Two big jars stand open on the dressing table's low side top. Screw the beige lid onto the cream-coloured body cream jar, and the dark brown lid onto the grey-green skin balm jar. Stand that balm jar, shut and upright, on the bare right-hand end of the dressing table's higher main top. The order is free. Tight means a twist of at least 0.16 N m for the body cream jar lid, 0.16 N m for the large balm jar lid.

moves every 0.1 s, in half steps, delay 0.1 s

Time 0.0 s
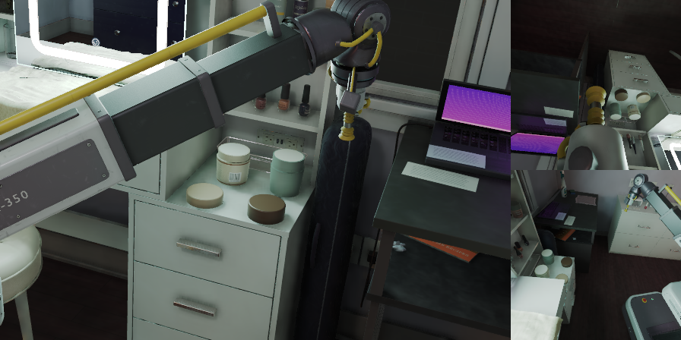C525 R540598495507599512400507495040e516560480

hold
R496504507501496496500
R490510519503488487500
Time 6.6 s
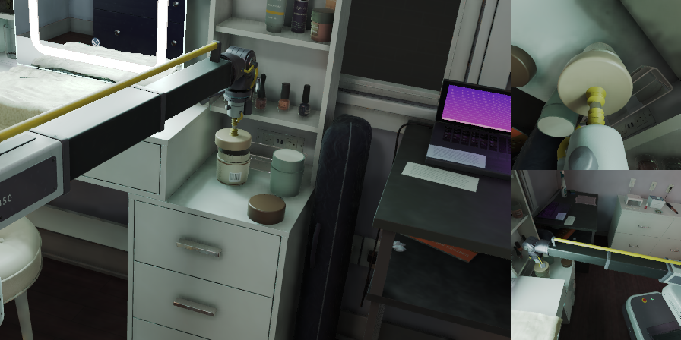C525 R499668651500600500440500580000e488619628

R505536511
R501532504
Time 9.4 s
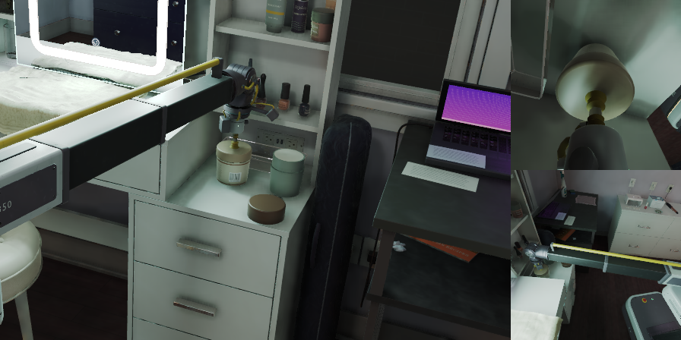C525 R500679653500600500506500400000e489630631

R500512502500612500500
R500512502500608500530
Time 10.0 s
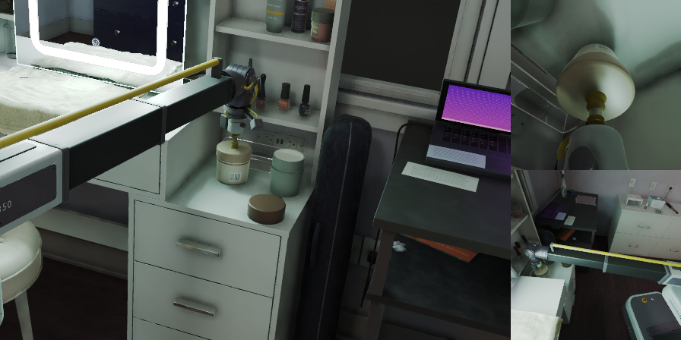C525 R500679653500600500429500429040e489630631

R502512501500504500500
hold
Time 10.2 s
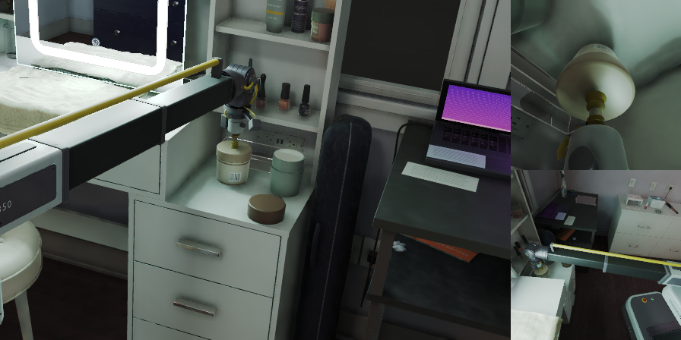C525 R500679653500600500427500432040e489630631

hold
R502504501
R502496500
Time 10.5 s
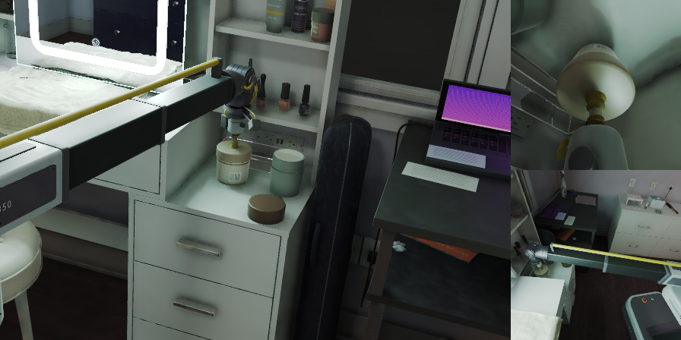C525 R500679653501600500427501432040e489630631

R502488500
R500482500500498502500
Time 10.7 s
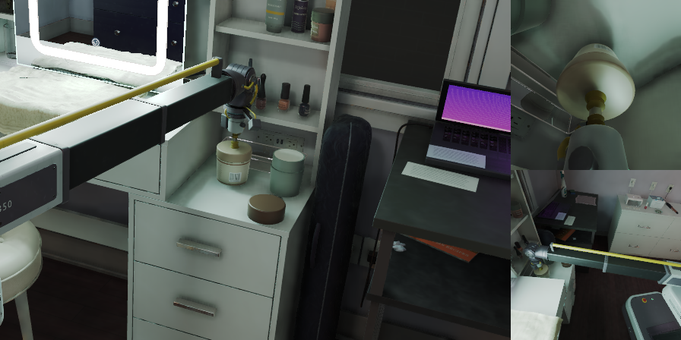C525 R500678653501600500427501432040e489629631

R502484500500484500500
R500488500500464500500
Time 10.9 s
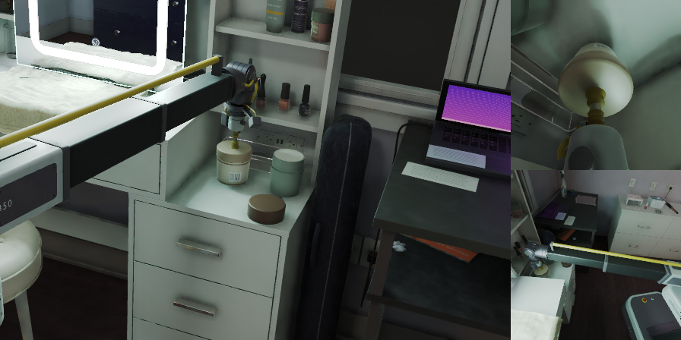C525 R500677653500600500428500431040e489627631

R500494500500434500500
R500498500500406500500
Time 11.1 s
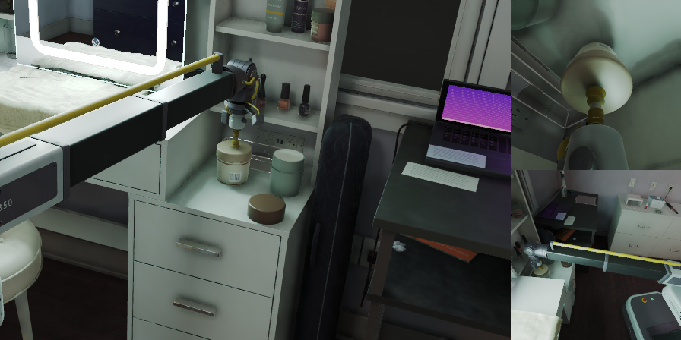C525 R500676653500600500439500421040e489626631

R500500500500392500500
R500500500500388500500
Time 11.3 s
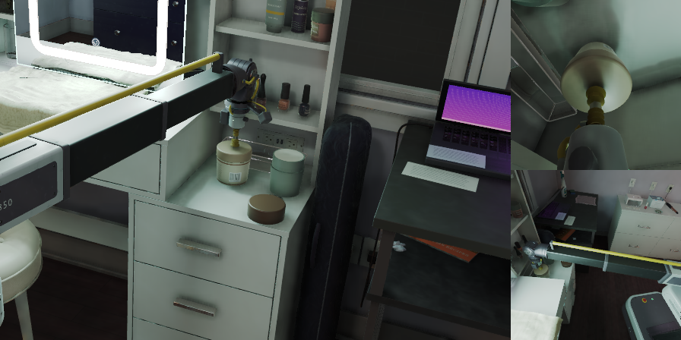C525 R500676653500600500470500405040e489626631

R500500500500388500500
R500500498500388500500
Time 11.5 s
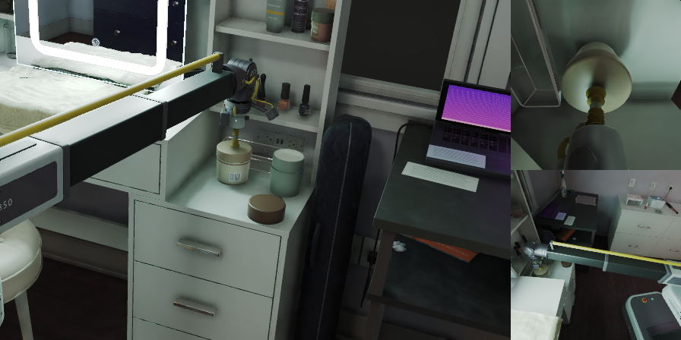C525 R500676653500600500508500400040e489626631

R500500498500388500500
R500500500500388498460
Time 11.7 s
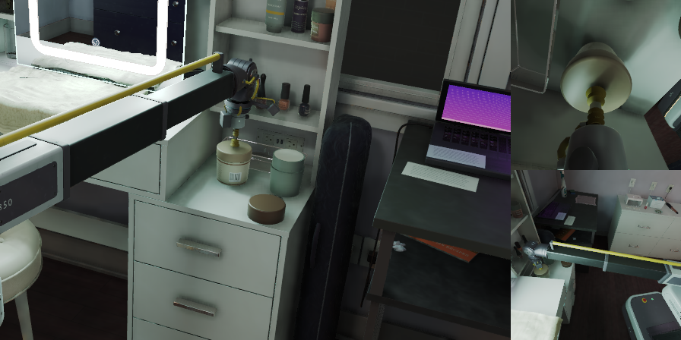C525 R500676653500600500545501411040e489626630

R500502500500404498500
R500506500500430500500
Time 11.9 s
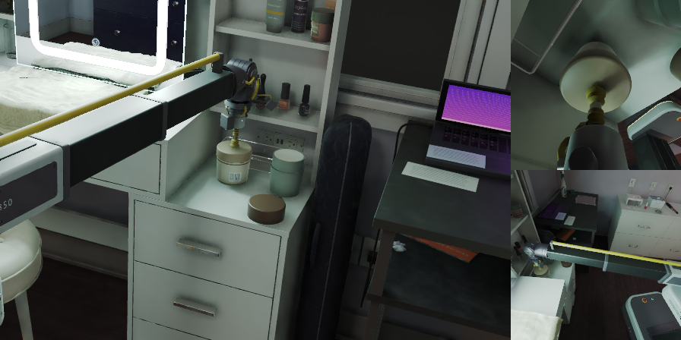C525 R500676653500600500568500427040e489626630

R500514500500458500500
R500520500
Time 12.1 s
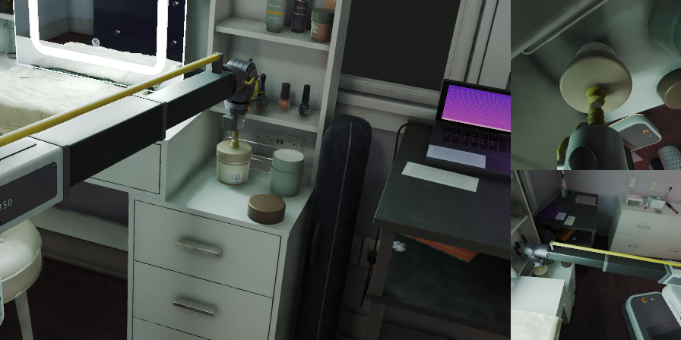C525 R500677653500600500587500451000e489628630

R500524500500506500500
R500536500498526500500
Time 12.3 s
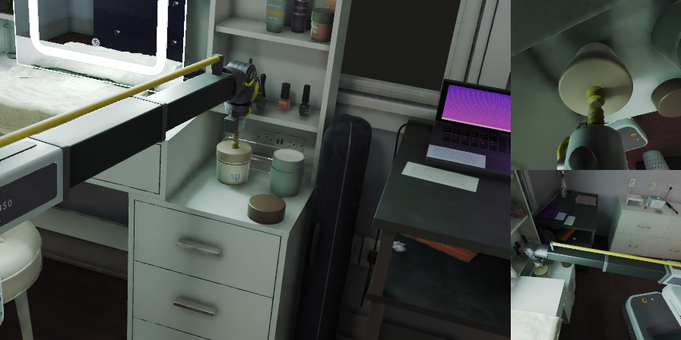C525 R500677653500600501589500455000e489628631

R500538500498554500500
R500530500500580500500
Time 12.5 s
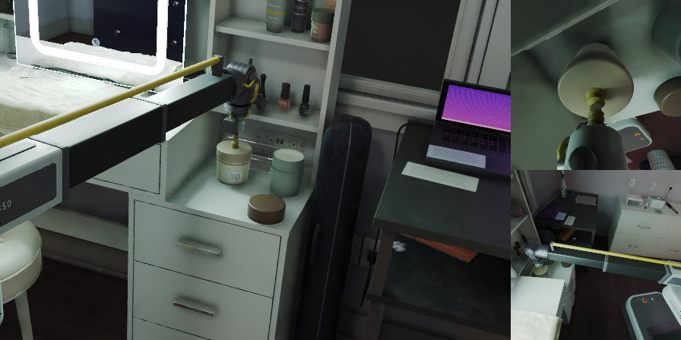C525 R500678653500600500586500449000e489629631

R500524500500596500500
R500524500500600500500
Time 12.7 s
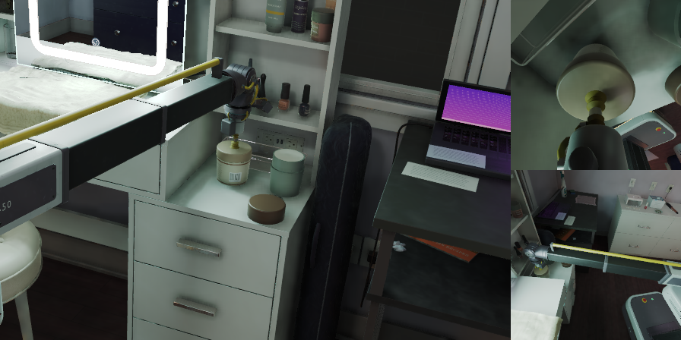C525 R500679653500600500570500429000e489630631

R500522500500602500500
R500522500500602502500
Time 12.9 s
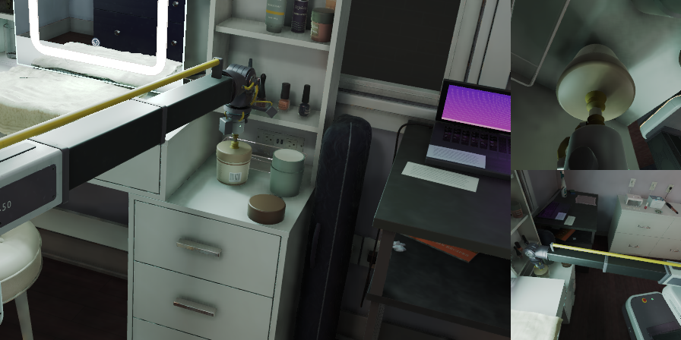C525 R500679653500600500535500406000e489630631

R500522500500604502500
R500522500500604500500
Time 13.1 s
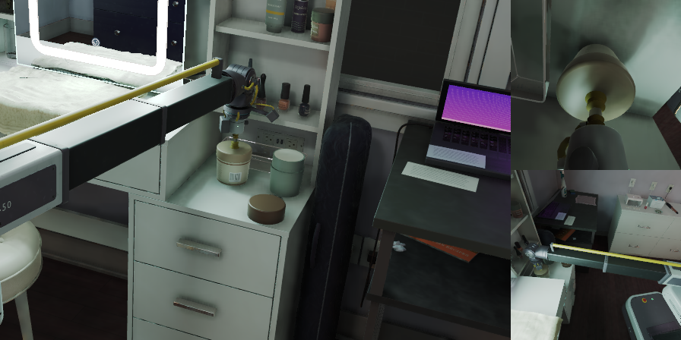C525 R500680653500600500501500400000e489630631

R500524500500590500500
R500528500500568500500
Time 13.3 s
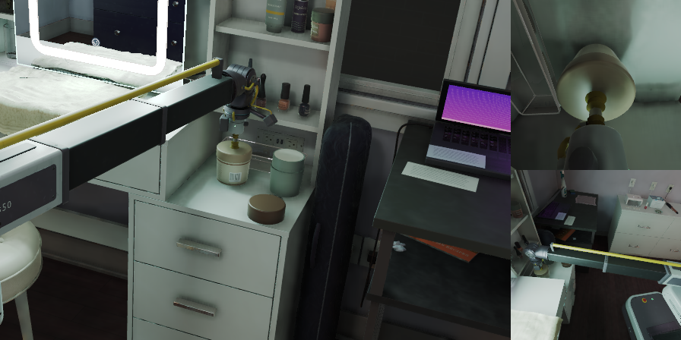C525 R500680653500600500475500403000e489630631

R500532500500554500500
R500534500498548500500
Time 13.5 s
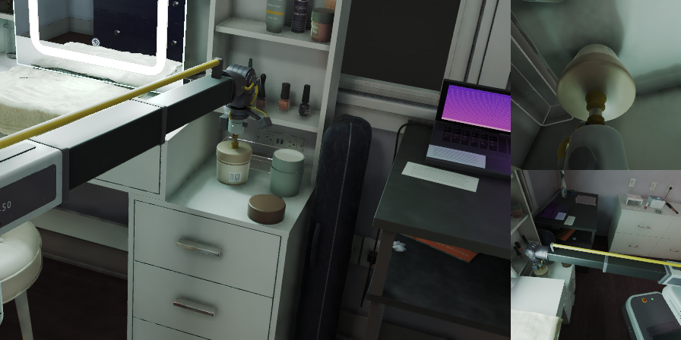C525 R500680653500600501453501412000e489630631

R500534500499542502500
R500534500500534502500
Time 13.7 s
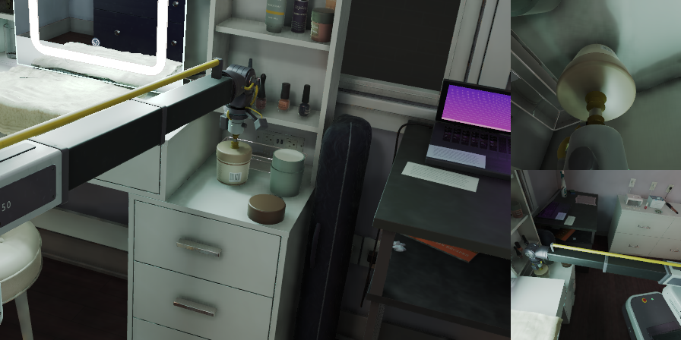C525 R500680653501600500440501420000e489631631

R500534500500524500500
R500534500500514500500
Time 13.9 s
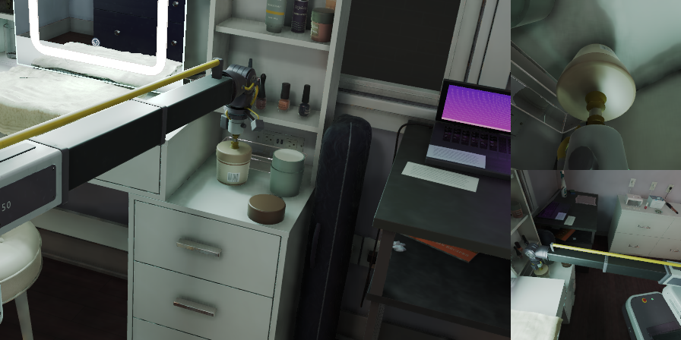C525 R500680653500600501430501429000e489631631

hold
hold
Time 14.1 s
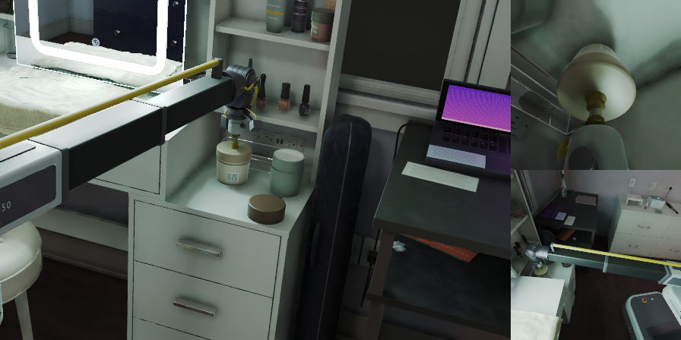C525 R500680653500600501428501430000e489631631

R500528502498504500530
R500520502
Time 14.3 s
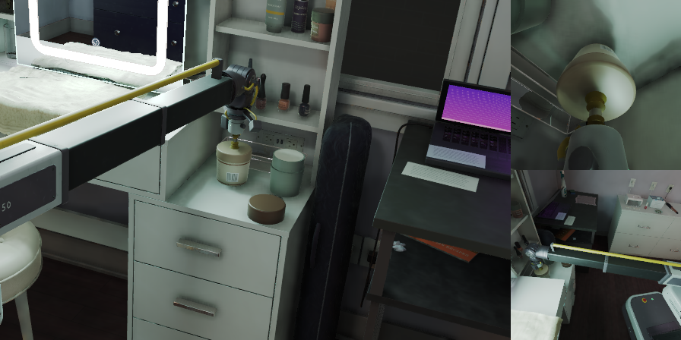C525 R500680653500600501428501431000e489631631

R500514502
R500508502
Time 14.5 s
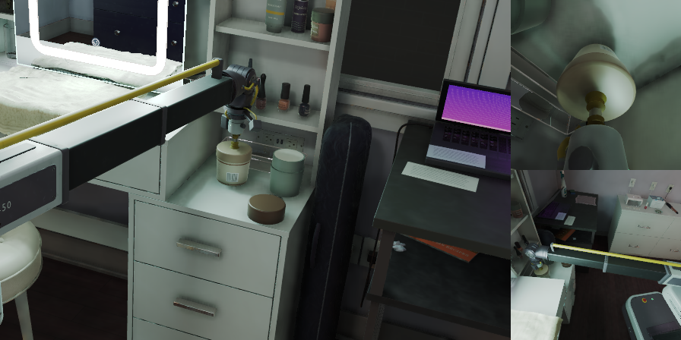C525 R500680653500600500428500431040e489630631

R500502502
R500496502
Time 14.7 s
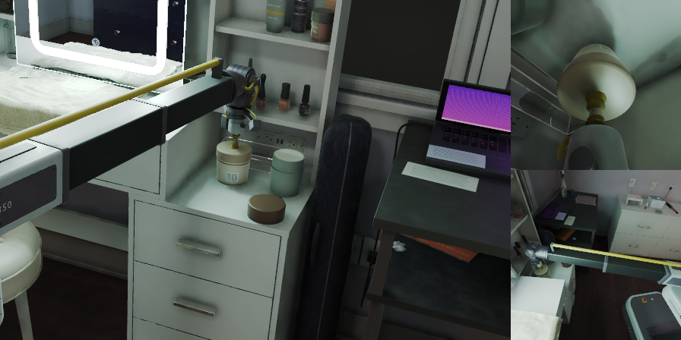C525 R500679653500600500428500431040e489630631

R500490500
R500484500500498500500
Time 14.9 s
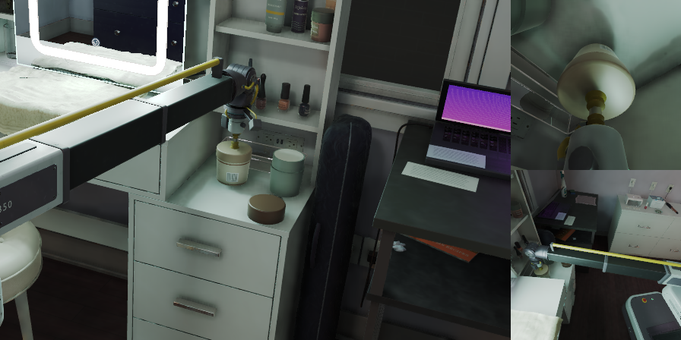C525 R500679653500600500427500431040e489629631

R501474498500486500500
R504462493500470500500
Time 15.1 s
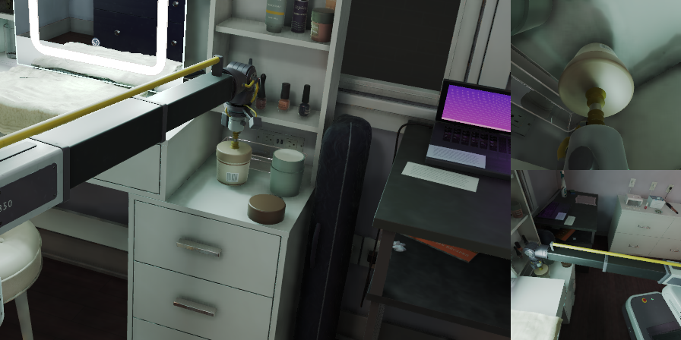C525 R500677653500600500428500431040e489628631

R513462476500444500500
R521470460500422500500
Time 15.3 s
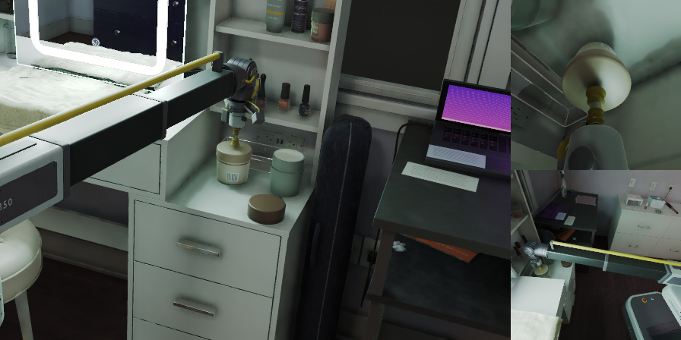C525 R500673652500600500438500421040e490623629

R528482446500406500500
R528492441500400500500
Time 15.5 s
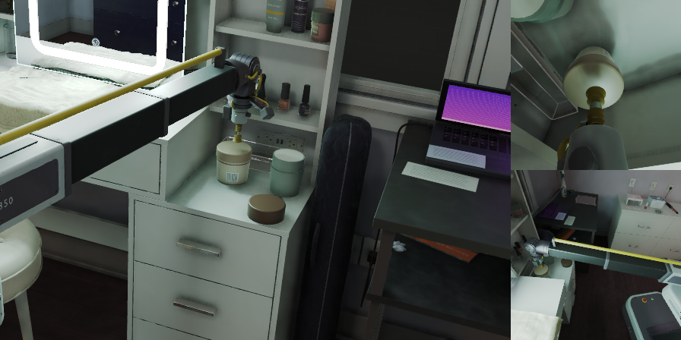C525 R502671649500600500456500410040e491622626

R528498441500398500500
R527500444500396500500
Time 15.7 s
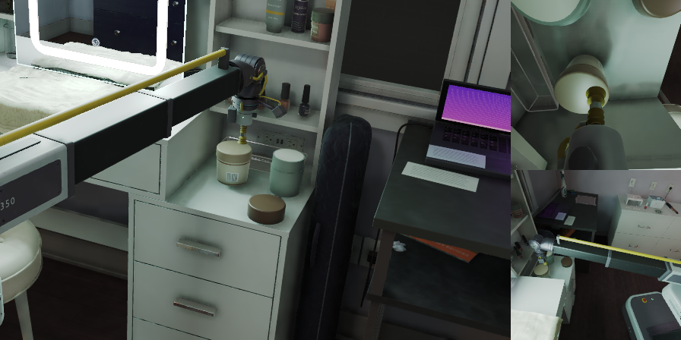C525 R505670643500600500489500401040e493621621

R528500441500394500500
R528500441500394500500
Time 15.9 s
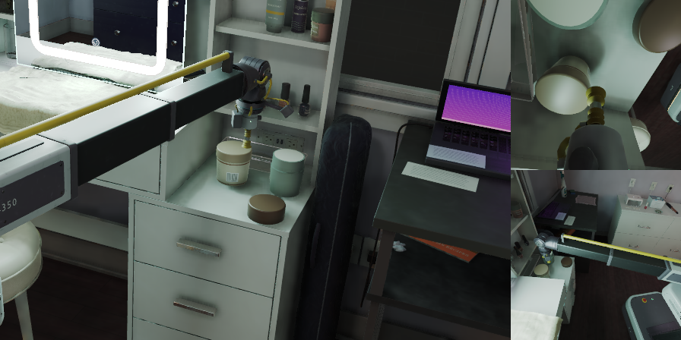C525 R508670637500600500524500403040e496621615

R528500441500396498500
R528500441500396498500
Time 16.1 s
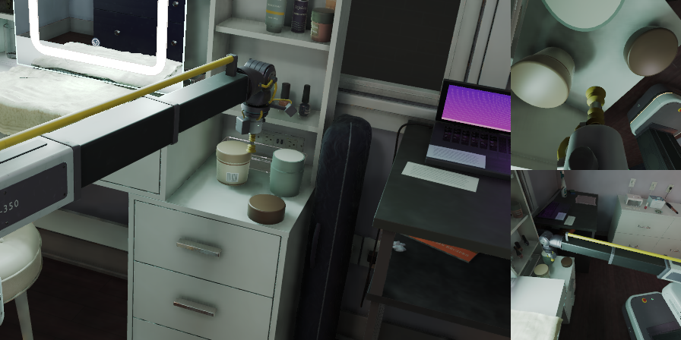C525 R511670631500600500558501418040e498621609

R528502441500394500500
R529504443500396500500
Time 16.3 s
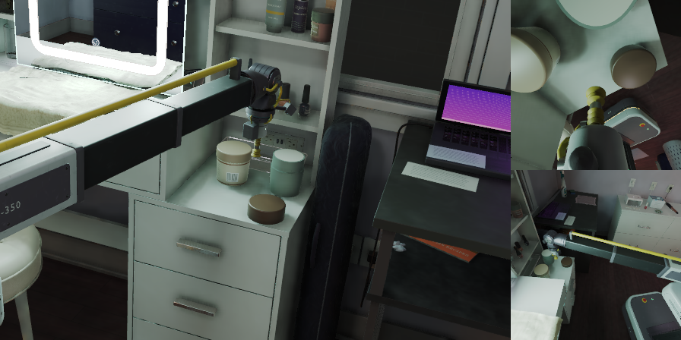C525 R514670624500600500587500451040e502621601

R529506443500394500500
R524510449500396498500
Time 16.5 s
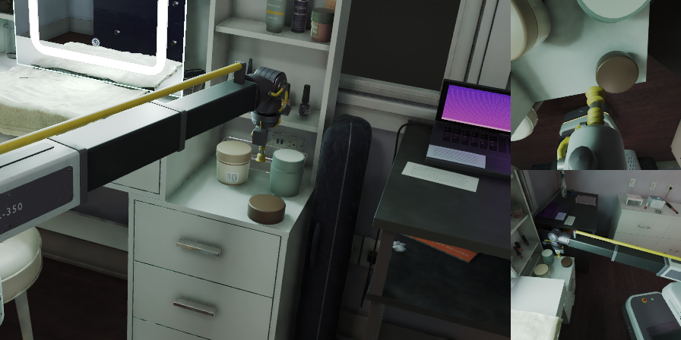C525 R517670619500600501597500477040e503621598

R522516455500404498500
R516522467500416498500
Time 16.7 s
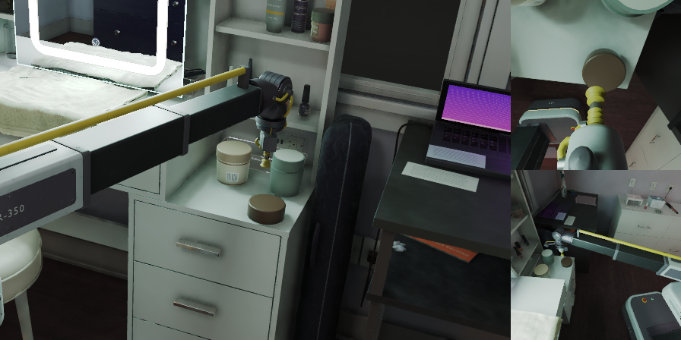C525 R520671613500600501598500521040e506623591

R510522481500440500500
R504520491498462500500
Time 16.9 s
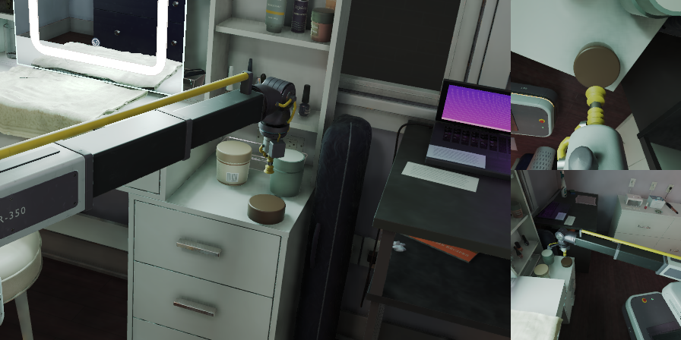C525 R521674610500600501589499547040e507625589

R501512496498482500500
hold
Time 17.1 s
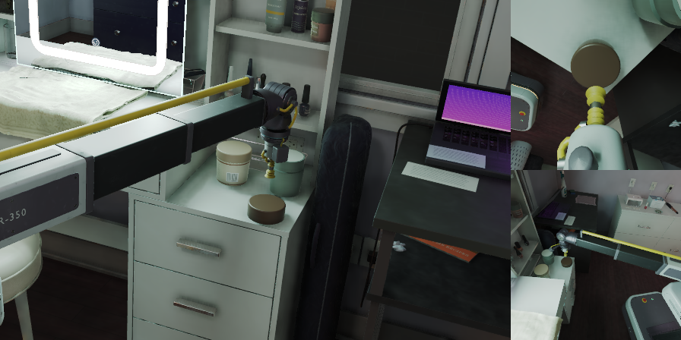C525 R521675609500600500583500556040e507626589

hold
hold
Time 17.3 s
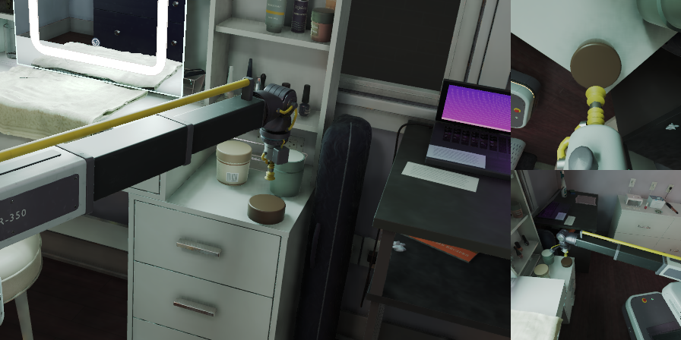C525 R521676609500600500582500557040e507626589

R500512500500500500460
R500530500
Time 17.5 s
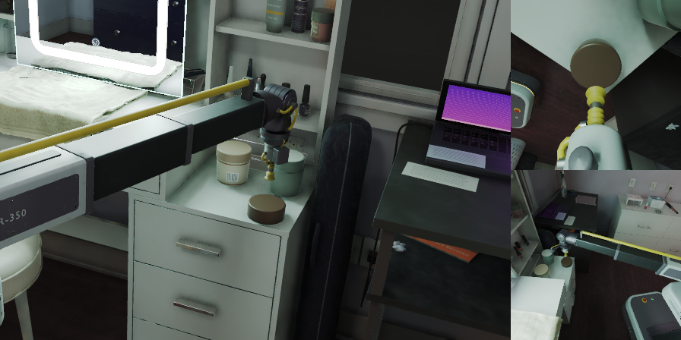C525 R521676609500600500582500557040e507627589

R500550500
R500562500
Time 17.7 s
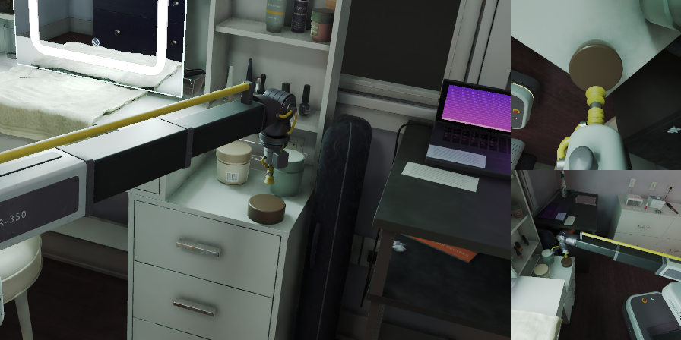C525 R521679609500600500582500557000e507629589

R500560500
R500550500
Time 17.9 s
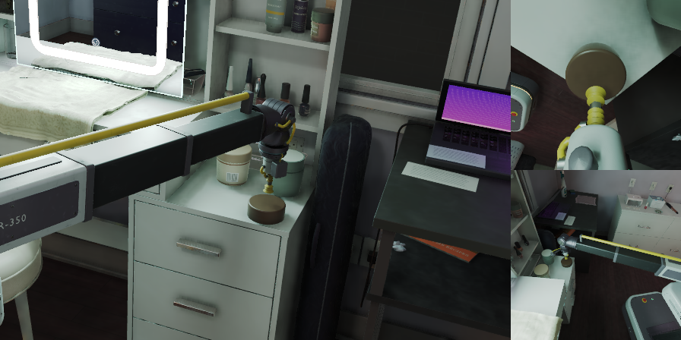C525 R521686609500600500582500557000e507634589

R500534500
R500524500
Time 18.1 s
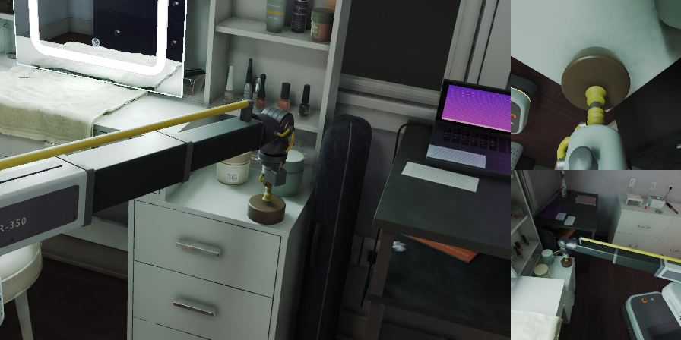C525 R521691609500600500582500557000e507640589

R500512500
R500504500
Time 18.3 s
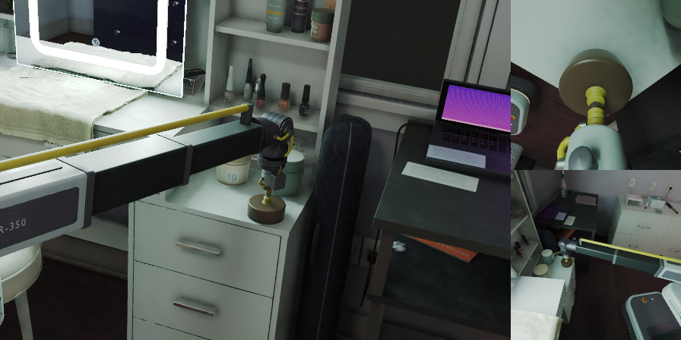C525 R521692609500600500582500557000e507641589

R500492500
R500474500
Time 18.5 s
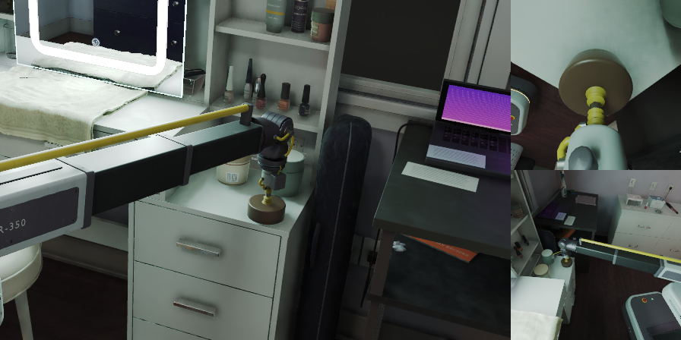C525 R521692609500600500582500557000e507641589

R500446500
R500422500500496500500
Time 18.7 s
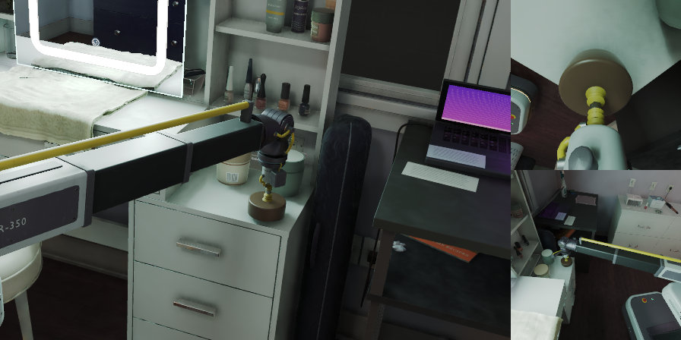C525 R521689609500600500582500557000e507639589

R500404500500478500500
R503392505500458500500
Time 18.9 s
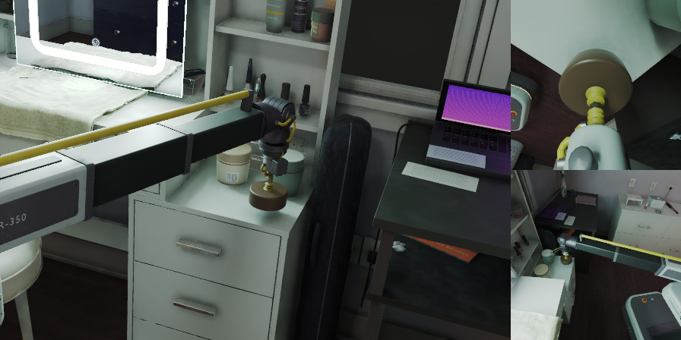C525 R521678609500600500579500561000e507628589

R511398526500434500500
R520416553500418500500
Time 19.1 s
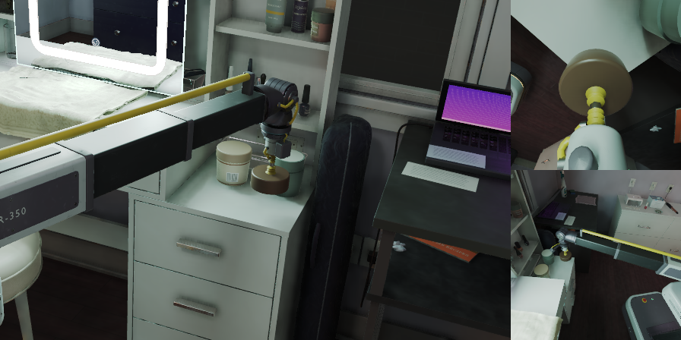C525 R522670610500600500569500572000e507623589

R531450581500410500500
R537478596500408500500
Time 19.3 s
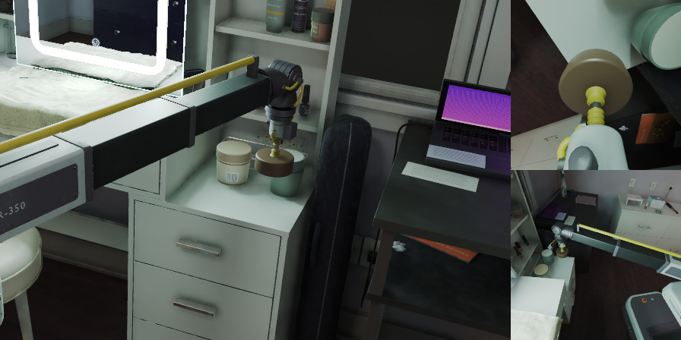C525 R525661619500600500538500593000e511613598

R537494596500408500500
R532498585502412500500
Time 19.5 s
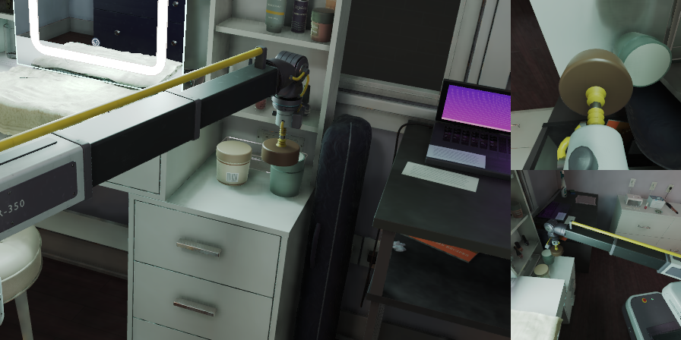C525 R529660629500600500506500600000e515612608

R524500562502432500500
R517502541500452500500
